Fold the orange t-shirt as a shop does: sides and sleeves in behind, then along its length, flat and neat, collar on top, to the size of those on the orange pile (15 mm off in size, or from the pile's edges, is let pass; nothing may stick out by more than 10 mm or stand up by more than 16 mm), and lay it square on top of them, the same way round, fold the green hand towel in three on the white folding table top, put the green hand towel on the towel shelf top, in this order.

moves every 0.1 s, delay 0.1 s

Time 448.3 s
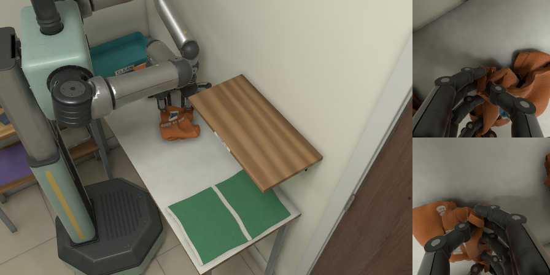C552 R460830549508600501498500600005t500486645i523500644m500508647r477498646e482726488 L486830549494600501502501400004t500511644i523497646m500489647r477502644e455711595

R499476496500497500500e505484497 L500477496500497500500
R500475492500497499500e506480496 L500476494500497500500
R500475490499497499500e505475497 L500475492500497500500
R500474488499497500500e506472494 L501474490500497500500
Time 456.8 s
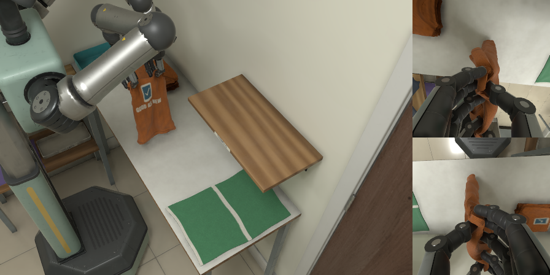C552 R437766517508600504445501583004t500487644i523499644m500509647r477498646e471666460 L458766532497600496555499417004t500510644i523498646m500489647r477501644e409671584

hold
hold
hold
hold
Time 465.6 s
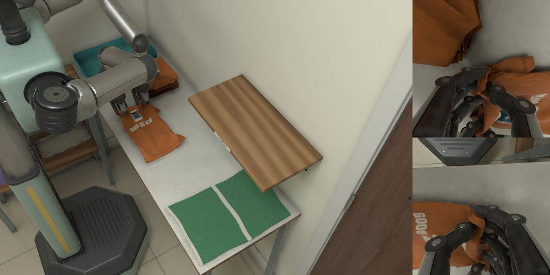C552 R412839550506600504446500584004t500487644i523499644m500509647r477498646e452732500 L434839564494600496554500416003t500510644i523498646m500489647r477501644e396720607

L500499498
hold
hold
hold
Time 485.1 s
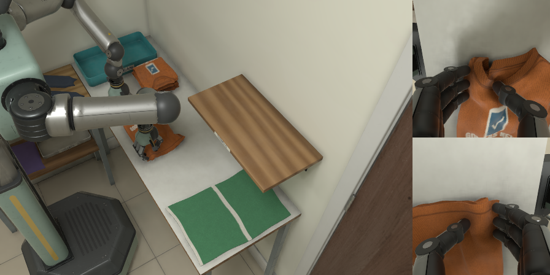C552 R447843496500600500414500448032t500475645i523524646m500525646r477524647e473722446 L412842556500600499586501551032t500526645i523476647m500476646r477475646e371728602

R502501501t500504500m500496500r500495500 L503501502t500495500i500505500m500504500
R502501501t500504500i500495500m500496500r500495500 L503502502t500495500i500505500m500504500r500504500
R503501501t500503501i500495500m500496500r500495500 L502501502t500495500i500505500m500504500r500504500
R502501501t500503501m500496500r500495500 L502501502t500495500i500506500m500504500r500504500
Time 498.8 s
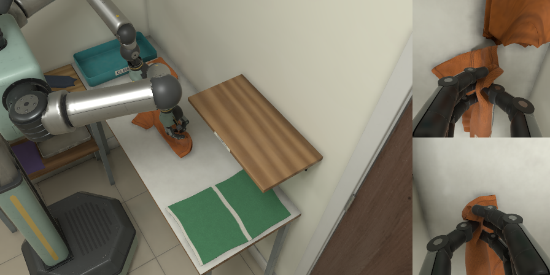C552 R479816497523597499416519449003t500488645i523496644m500509648r477500646e475700440 L443814558517598510584480550005t500510645i523501646m500488647r477494646e387699592

R503502502 L503502502
hold
hold
hold
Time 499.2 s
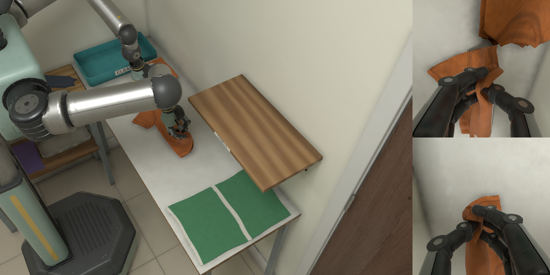C552 R480817498525597499417521449003t500488645i523496644m500509648r477500646e474701441 L444815559518598511584479550005t500510645i523501646m500488647r477494646e387701592

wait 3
L498499500
hold
L499499500
hold
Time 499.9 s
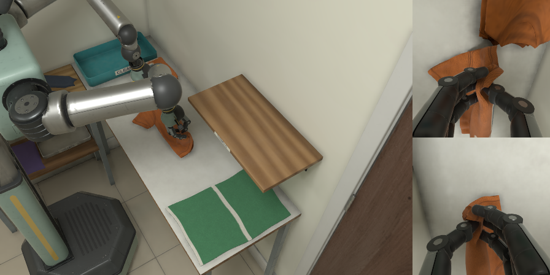C552 R480816498525597499417521449003t500488645i523496644m500509648r477500646e474701441 L444815559518598511584479550005t500510645i523501646m500488647r477494646e387700592

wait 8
R500502500 L499502500
R501505501 L499505500
R501506501 L499506500
R500506500 L500506500
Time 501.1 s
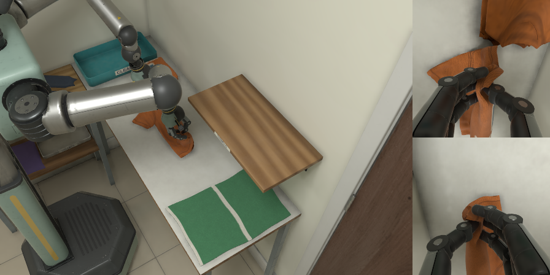C552 R481818498525597499417520449003t500488645i523496644m500509648r477500646e474702442 L444817559518598511584479550005t500510645i523501646m500488647r477494646e387701592

R499506499 L499506500
R499505499 L498506500500500501500
R497505498500500501500 L497505498
R495506497500500502500 L495505497499500501500
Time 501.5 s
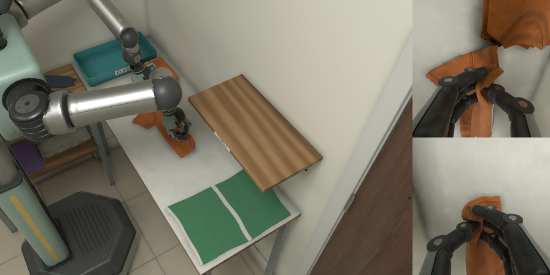C552 R481821498524597499417520449003t500488645i523496644m500509648r477500646e474704442 L444820559517598511584480550005t500510645i523501646m500488647r477494646e388703592

R493505495500500502500 L493505496499500501500
R492504494500500502500 L491505495499500501500e503503498
R490505494500500502500e502511494 L489505493499500501500
R489506494501500502500e503514492 L489505493499500501500
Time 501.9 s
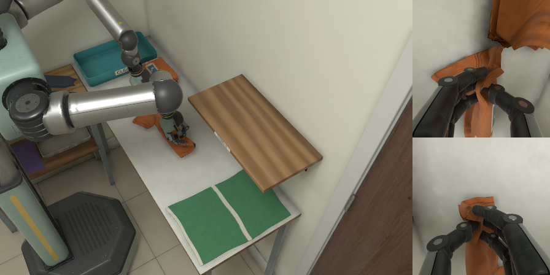C552 R478823497521598499416518449003t500488645i523496644m500509648r477500646e475705441 L441822557516598509584482551005t500510645i523501646m500488647r477494646e388705591

R490506494501500502500e502510493 L490506494499500502500
R492506495500500502500 L491506495499500502500
R492506495500500503500 L492507495499500502500
R492507495500500504500 L491508496499499502500e500511501
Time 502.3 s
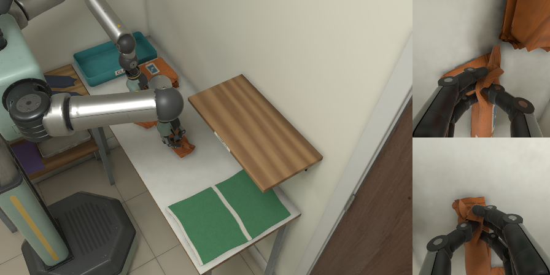C552 R474827494518598499415515449003t500488645i523496644m500509648r477500646e475709438 L437825555513599508585485551005t500510645i523501646m500488647r477494646e388707591

R493508495500500503500 L492508496498499503500e497515503
R493508495500500503500 L492508495498500503500e497514503
R492508496500500504500 L493508496499500502500
R493508496500500503500 L494508497499500502500
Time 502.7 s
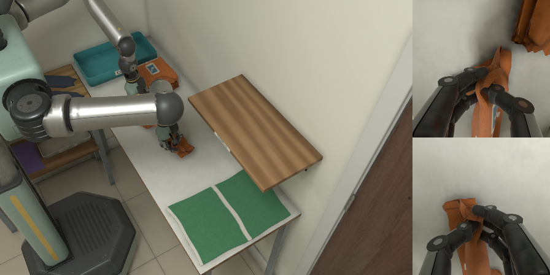C552 R471830492513599499415510449003t500488645i523496644m500509648r477500646e476712436 L434829553509599506585490552005t500510645i523501646m500488647r477494646e387712592

R495508496500500503500 L494508497499500502500
R495508497500500503500 L494509496499500502500
R495508497500500503500 L495509497499500502500
R495508497500500502500 L495508498499500502500
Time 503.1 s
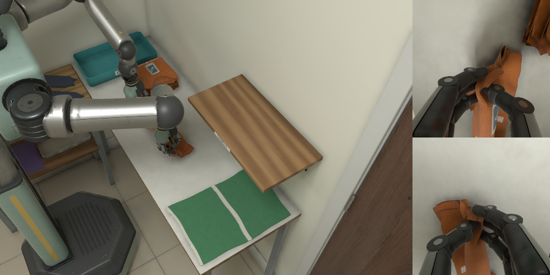C552 R468834491508600499414506449003t500488645i523496644m500509648r477500646e476715435 L431833551506600504585493552005t500510645i523501646m500488647r477494646e388715592

R496507497500500502500 L495507498499500501500
R496507498500500502500 L496507498499500501500
R497507498 L496507498499500501500
R497506498501500501500 L497506498499500501500
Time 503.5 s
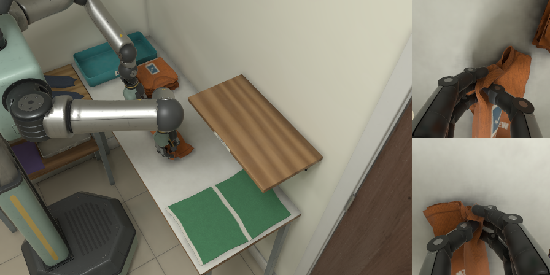C552 R467838490505600499414503449003t500488645i523496644m500509648r477500646e475717435 L430837551503600503585496552005t500510645i523501646m500488647r477494646e388717591

R497505499501500502500 L498505499499500501500
R498504498 L498504499
R498502499 L498502499
hold
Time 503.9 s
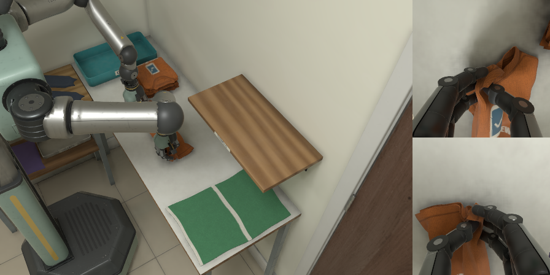C552 R466840489503600500414502449003t500488645i523496644m500509648r477500646e475719434 L429839550502600502586498552005t500510645i523501646m500488647r477494646e388719591

hold
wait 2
R500501500500500501500 L499501500
R500503500 L499502500500500501500
R499504499500500501500 L499504500
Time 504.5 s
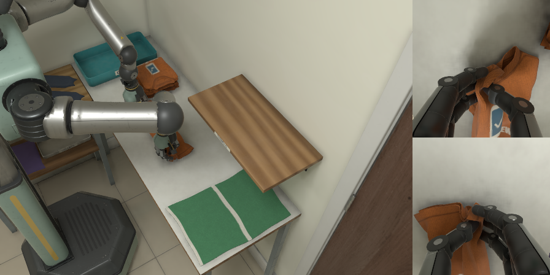C552 R466841490502600500414502449003t500488645i523496644m500509648r477500646e475719434 L429839550502600501585497552005t500510645i523501646m500488647r477494646e388720591

R499504499 L499504500499500501500
R500503499500500501500 L499503500
R500503499 L499502500
Re499507498 L499502500
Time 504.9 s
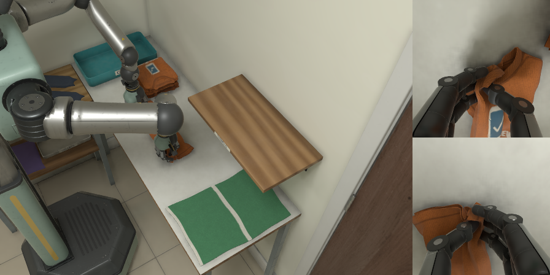C552 R466843489501600500414500449003t500488645i523496644m500509648r477500646e475721434 L429841550500600501586499552005t500510645i523501646m500488647r477494646e388721590

hold
hold
hold
hold
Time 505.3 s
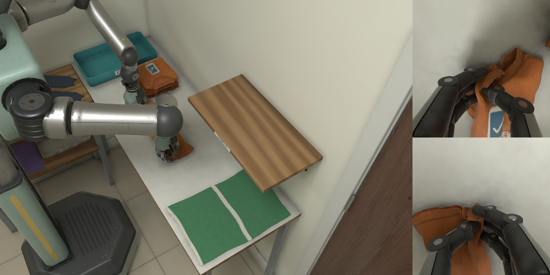C552 R466843489500600500414500449003t500488645i523496644m500509648r477500646e475722433 L429842550501600500586499552005t500510645i523501646m500488647r477494646e389721590

hold
hold
hold
L499501500
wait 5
R497500498t500510495i500503500m500492496r500497498 L497500499t500491496i500501499m500506498r500502499
R494501496t500497499i500517503m500505499r500512501 L494501497t500505499i500487502m500495500r500490501
R493501496t500482500i500526503m500514499r500527501 L492501496t500520500i500472502m500483500r500483501
R494500497t500477500i500529502m500519499r500531500 L493500496t500525501i500468501m500482500r500478501
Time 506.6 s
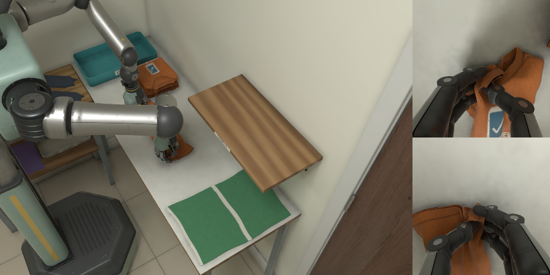C552 R465843489501600500414500449005t500488644i523500644m500511648r477502646e475722432 L428842550501600501586499552006t500510644i523498646m500486647r477492646e388721590

R495500497t500476500i500521500m500519499 L495500497t500525500m500483499r500479500
R496499498t500481499i500516500m500514500r500513499 L497500498t500520499m500491500r500486500
R496499498t500493500 L497500498t500515499i500495499
R497499498t500500501m500503500r500502500 L496499498t500510499
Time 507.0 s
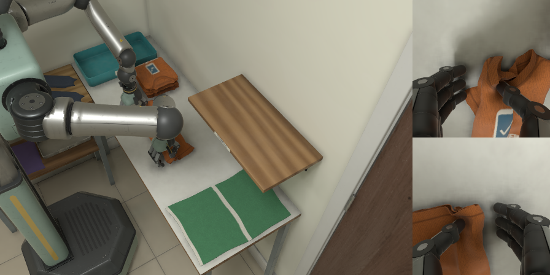C552 R463843488500600500414500449050t500464645i523529646m500531647r477532647e475722432 L426842549501600501586499552050t500535645i523468647m500467646r477469647e388722590

R497500498t500503500 L496500498r500499500
R496500498 L497500498t500502500
R496500498 L496500498t500499501
R496500498t500501500 L496500498t500497501
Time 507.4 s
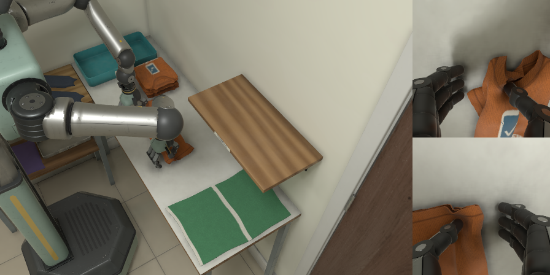C552 R463843487500600500414500449053t500463645i523534647m500534647r477534646e475723431 L425842548500600501586499552060t500544644i523466646m500466647r477466647e388722591

R496500498 L496501499t500495501
R496500498 L497501498t500494501
R497501499 L497501498t500494501
R498501499 Lt500494500
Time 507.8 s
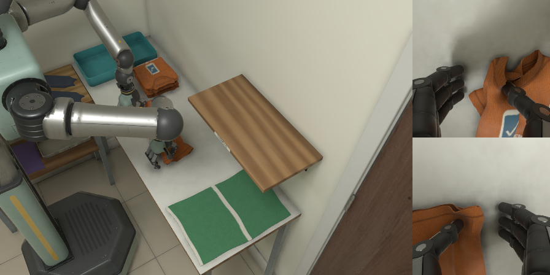C552 R461844486500600500414500449052t500464645i523534647m500534647r477534647e475723431 L424842547501600501585499552057t500541645i523466646m500466647r477466647e387722591

L497501499t500494500
Lt500494500
hold
hold
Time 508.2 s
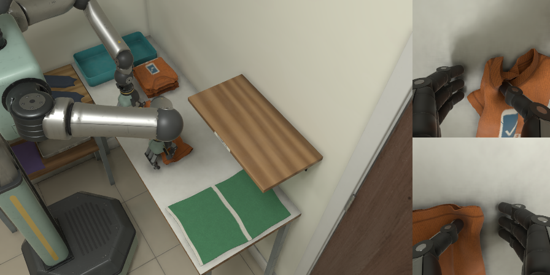C552 R461844486501600500414500449052t500464645i523534647m500534647r477534647e475723431 L424842547501600501586499552053t500537645i523466646m500466647r477466647e387722591

R499501500 Lt500496500
hold
Rt500501501
hold
L498500500t500498500
hold
Rt500501500 Lt500499500
R498501499500500501500
Lt500500499
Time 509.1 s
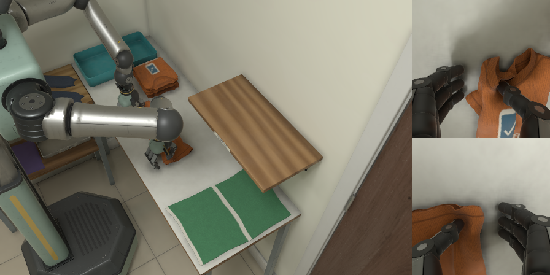C552 R461844486501600500414501449052t500464645i523534647m500534647r477534647e475723431 L424842547501600501586499552050t500534645i523466646m500466647r477466647e387722591

hold
R499499499t500497500i500504500m500503500r500503500 L499499500t500503500i500498500m500498500r500498500
R499495499t500493500i500507500m500507500r500507500 L499495500t500507500i500494500m500494500r500494500
R499491500t500488499i500510500m500510500r500510500 L499491500t500512500i500491500m500491500r500491500
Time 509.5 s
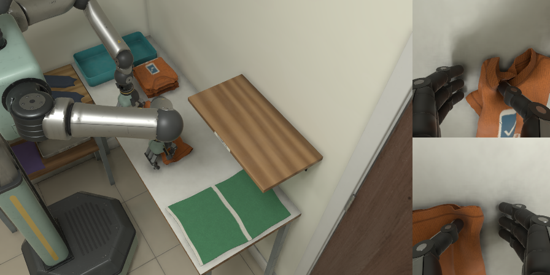C552 R461843486500600500414500449055t500463645i523536647m500535647r477535647e475723430 L423842547501600501586499552053t500535645i523465646m500465647r477465647e387722591

R499488501t500488499i500510500m500511500r500510500 L500489500t500514500i500489500m500489500r500489500
R499487501t500492500m500507500r500507500 L500488500499500501500t500510500
R500487500t500496500 L499488500t500505500
R500487500t500499500 L500488500
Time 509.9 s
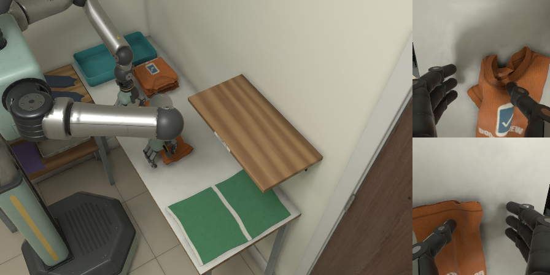C552 R461839486500600500414500449077t500452645i523546647m500546647r477546647e475720429 L424837547500600500586500552076t500548645i523454647m500454647r477454647e387720592

R500488500 L501489500
R501489502500500499500 L502489501501500499500
R502489503500500498500 L503489502501500498500
R504489505500500497500 L505490504501500498500
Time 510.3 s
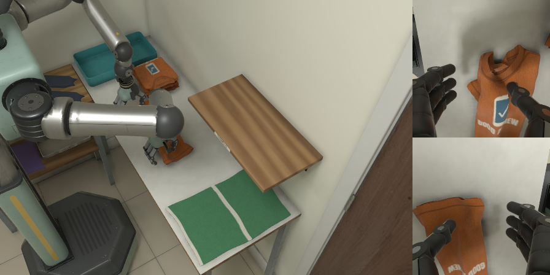C552 R462834487501600500414501449077t500452645i523546647m500546647r477547647e476718428 L425833548501600501586499552077t500549645i523453646m500454647r477454647e386716593

R506490506500500497500 L507491505501500498500
R508491507500500497500 L509491506502500498500
R509492508500500497500 L510492506502500498500
R509493508500500497500 L510493506501500498500
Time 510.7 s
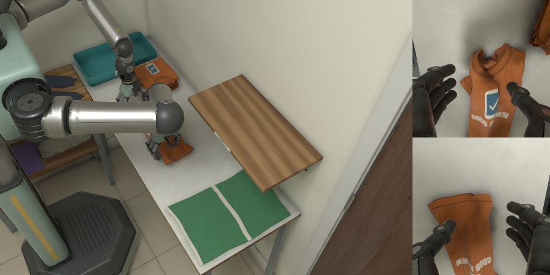C552 R465830490505600500414505449077t500452645i523546647m500546647r477547647e476715430 L428829550504600503586496552077t500549645i523453646m500454647r477454647e386714593

R508494508 L509494506501500498500
R508495508500500498500 L509495506501500498500
R508496507500500498500 L508496506
R505497504500500498500 L506497504
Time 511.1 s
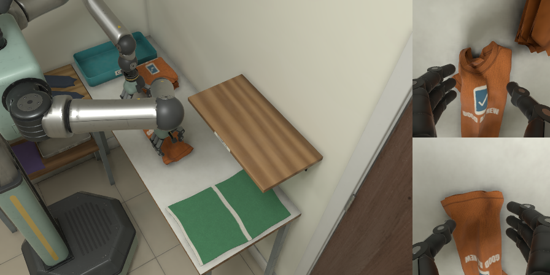C552 R469828493508600500415507449077t500452645i523546647m500546647r477547647e476714433 L433827553506600504585493551077t500549645i523453646m500454647r477454647e386712593

hold
R499499500
hold
hold
L499499500
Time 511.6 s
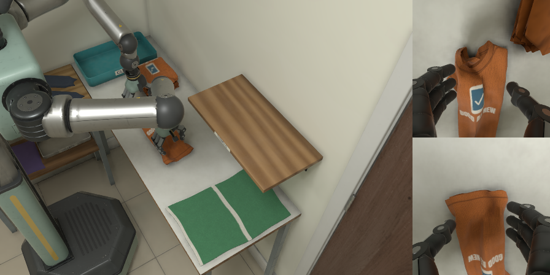C552 R470827494510600500415508449077t500452645i523546647m500546647r477547647e476713434 L434826553506600504585493551077t500549645i523453646m500454647r477454647e386712593

R499500500 Lt500499500
R498501503500500501500 L500500500
R497502507 L500502499
R496503510499500502500 L501504499499500501500
R495504511499500503500 L502504500499500502500
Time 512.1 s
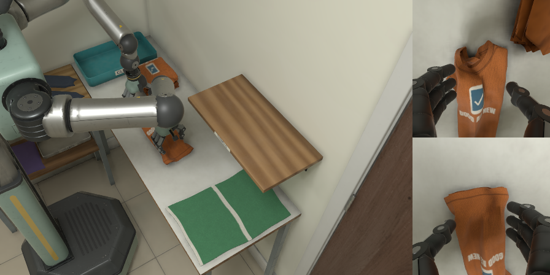C552 R470828496508600500415507449077t500452645i523546647m500546647r477547647e476714435 L434827553506600504585493551077t500548645i523453646m500454647r477454647e386712593

R495505511500500503500e498502513 L502505500498500503500
R496506510500500503500 L501507499e505504495
R496507509500500503500 L501508500499500502500
R497508507500500503500 L501508500499500502500
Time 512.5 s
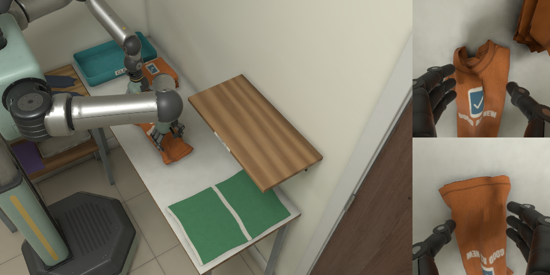C552 R468831501503600499414502449077t500452645i523546647m500546647r477547647e475715441 L436830553502600501586497552077t500548645i523453646m500454647r477454647e388714591

R498510505 L500510500499500502500
R500510503500500501500 L500510500499500501500
R499511501500500501500 L499511500
R499511501 L499511500
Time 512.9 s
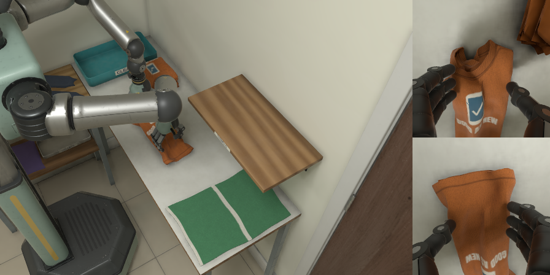C552 R468836503500600499414500449077t500451645i523546647m500546647r477547647e474718444 L436835553500600500586500552077t500548645i523453646m500454647r477454647e390717590

R499511500501500500500 L499511500500500500500
R499511499 L499511500
R499510499 L499510499
R499507500 L499508499
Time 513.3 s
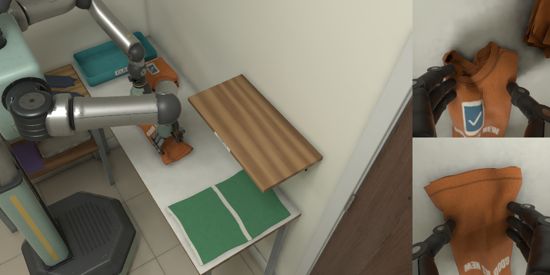C552 R467841503500600499414500449077t500451645i523546647m500546647r477547647e473722445 L436840554499600500586501552077t500548645i523453646m500454647r477453647e390720589

R499504500500500501500 L499505500
hold
Li500501500r500501500
R499500499
hold
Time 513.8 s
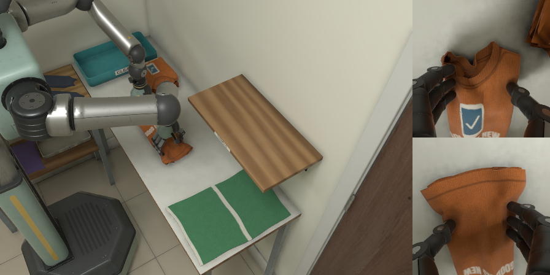C552 R467842503499600499414499449078t500451645i523547647m500547647r477547647e473723445 L436841553499600499586501551077t500548645i523453646m500453647r477453646e390722588

hold
R500501500 Lm500501500
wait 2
R499500499
Rt500501500 Li500501501r500502501
R499501499m500499500
hold
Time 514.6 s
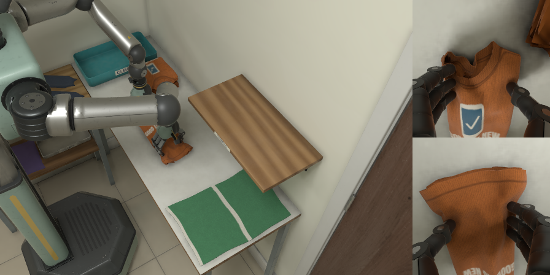C552 R467843503499600499414499449077t500452645i523546647m500547647r477547647e473724445 L436841553499600499586501551077t500548645i523454647m500454646r477453647e390722588

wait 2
R498501499t500497500i500504500m500504500r500503500 L498501499t500504500i500496499m500496500r500497500
R495501497t500492501i500509500m500508500r500507500 L494501497t500507500i500491499m500491500r500492500
R493501495t500487500i500514499m500513500r500510500 L493501496t500510500i500486499m500486500r500487500
R493500496t500485499i500516499m500515499r500510500 L494500496t500512500i500483499m500483499r500484499
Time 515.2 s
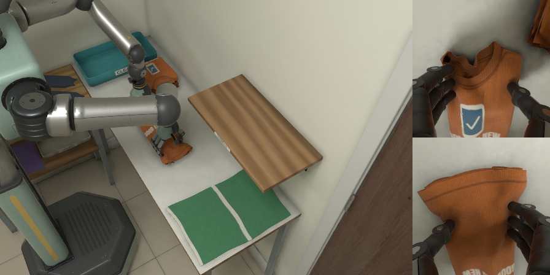C552 R467843503499600499414499449083t500449645i523549647m500550647r477549647e473724445 L435841553499600499586501552083t500551645i523451647m500450647r477451647e390722588

R496501497t500487499i500514499m500508500 L496499497t500511500m500483498r500488499
R497501498t500490499i500509499m500501500 L496500498t500509500i500496500m500490499r500495500
Rt500494499i500498500 L497501498t500505500m500500501
Ri500494501 L497501498m500505501
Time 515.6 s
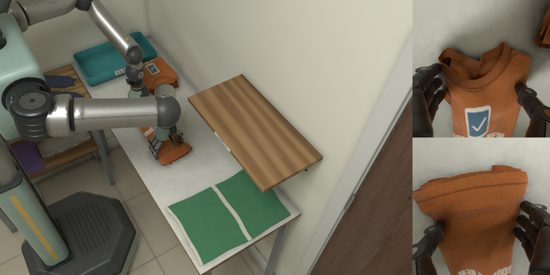C552 R465844502499600499414499449109t500435645i523566646m500562646r477559647e473724444 L433842552499600500586501552114t500562645i523435646m500431645r477435646e389722589

R499500500t500498499 L497502498t500502500r500501500
R499501500t500502500i500498501
Rt500509502i500498501m500497501r500498501
Rt500514503i500496501m500495501r500495501 L499501500
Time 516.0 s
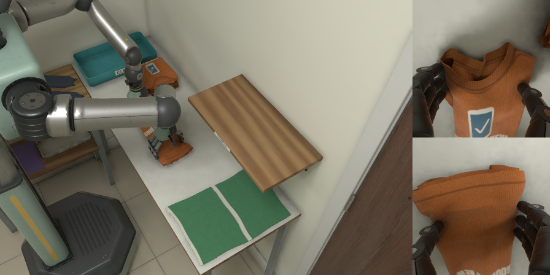C552 R465844502499600499414499449110t500433644i523561647m500560647r477559647e473724444 L433842551500600500586500552113t500566645i523436646m500436646r477437647e389722589

R499501499500500500500t500518503i500493501m500493501r500493501
L499501500t500499500
Rt500510501i500497500
Rt500505500m500499500r500500499 L499502500
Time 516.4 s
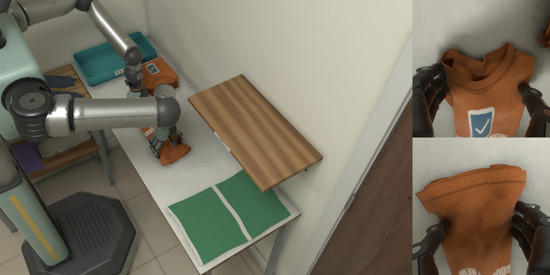C552 R465844502500600500414500449093t500444646i523555648m500554648r477553648e473724444 L433842551500600500586500552113t500566645i523436646m500436646r477437647e389723589

Rt500502499i500500499 Lt500499500
Rt500501499m500500499r500500499
hold
Ri500499500m500499500r500499500 Lt500498501
Rm500499500
R499499499t500501500 L499499500
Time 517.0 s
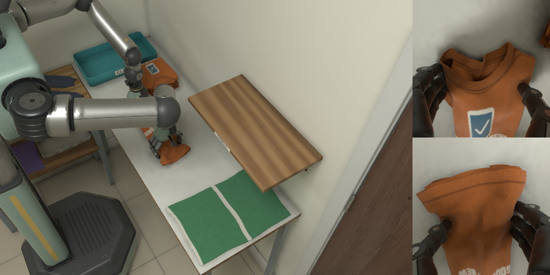C552 R465844502500600500414500449090t500445645i523554647m500553647r477552647e473724444 L433843551500600500586500552112t500566644i523436646m500436646r477437647e389723589

R499494499 L499494500
R499490499 L499490500
R499486500499500500500 L499486499
R498484500 L499484499t500501500
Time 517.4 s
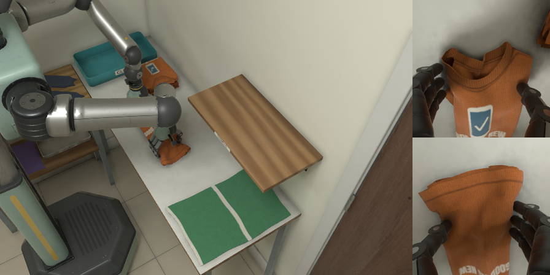C552 R465842502499600500414499449089t500445645i523554647m500552647r477552647e473723443 L433841551500600500586500552111t500564645i523436646m500436646r477437647e389721589

R498483500t500498500i500501500m500503500r500503500 L499484500
R500485500499500499500t500495500i500505500m500506500r500506500 L500486500
R500488500t500494500i500506500m500507500r500507500 L500487499500500501500
R499491500t500495500 L499491499
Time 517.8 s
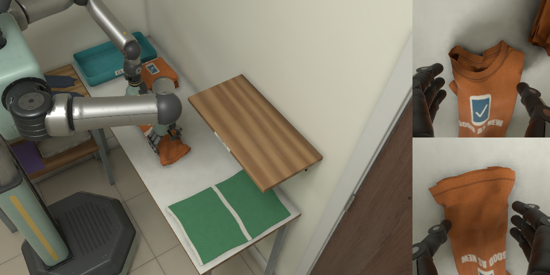C552 R465835502500600499414499449093t500444645i523555647m500555647r477554647e474719443 L433834551500600500586500552111t500565645i523436646m500436646r477437647e388717591

hold
hold
hold
hold
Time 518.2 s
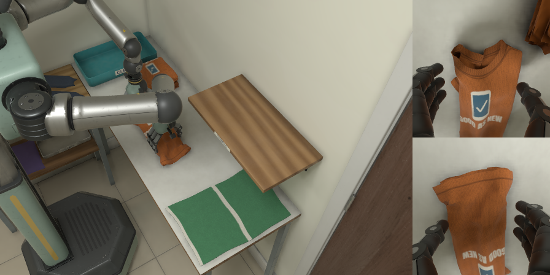C552 R465833502500600498414499449102t500439645i523559647m500559647r477559647e474718443 L433832551499600500586501552112t500565645i523436646m500436646r477437647e388716591

hold
R500498501t500503500i500500499r500499500 L502497500500500499500t500499500i500503500m500502500r500502500
R502495503500500499500t500507500i500496500m500496500r500496500 L504495500501500498500t500495500i500506500m500506500r500505500
R503494505501500498500t500510500i500493500m500493500r500493500 L506494501t500492500i500509500m500509500r500508500
R503494506501500497500t500510500i500490500m500490500r500490500 L506494500501500498500t500490499i500510500m500510500r500510500
R503494506501500497500i500489500m500489500r500489500 L507494500502500498500t500492499i500511500m500511500r500511500
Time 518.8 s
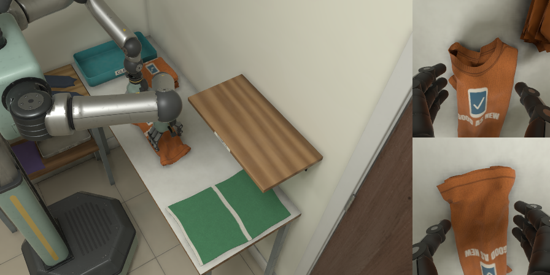C552 R466832503502600499414501449093t500445645i523556647m500556647r477555647e474717444 L435831552501600500586499552102t500561645i523442646m500441646r477441647e388715591

R503493507501500497500t500505500i500489500m500489500r500489500 L507494501502500498500t500493500i500511500m500511500r500511500
R504494507501500497500t500504500i500489500m500489500r500489500 L508494501501501498500t500494500i500511500m500511500r500511500
R504495508501500497500t500506500i500489500m500489500r500489500 L509495501501500497500t500493500i500511500m500511500r500511500
R505495508500500497500t500507500i500488500m500489500r500489500 L510496501502500497500t500492500i500512500m500512500r500512500
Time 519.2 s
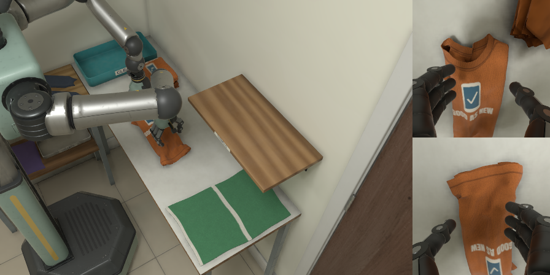C552 R468829506506600500414505449074t500452645i523543647m500543647r477542647e474716445 L438828552504600502586496551080t500553645i523455646m500455646r477455647e389714590

R505496508500500496500t500508500i500489500m500489500r500489500 L510496501502500497500t500491500i500512500m500512500r500512500
R505497508501500496500t500509500i500495500m500495500r500495500 L510497501502500497500t500491500i500510500m500510500r500511500
R504498508501500497500t500510500i500496500m500495500r500496500 L510498501502500497500t500491500i500505500m500505500r500505500
R505499508502500497500t500511500 L510499501502500497500t500490500i500504500m500504500r500504500
